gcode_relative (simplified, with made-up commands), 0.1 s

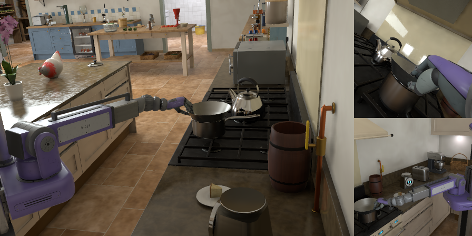R 832 177 1047, 62 -18 -77, 70 -33 64, 2, tips 13 40 122, 23 57 122, 6 57 123, -13 59 119, -28 59 108. Camera -102 -1290 1661, 47 81 -35, 85 -53 -7

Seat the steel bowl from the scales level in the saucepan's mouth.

G91 G1 X0.0 Y0.0 Z0.0 A0.0 B0.0 C0.0 S3.9
M100 (thumb) 0.1 -2.1 -0.5
M100 (little) -1.1 3.2 0.0
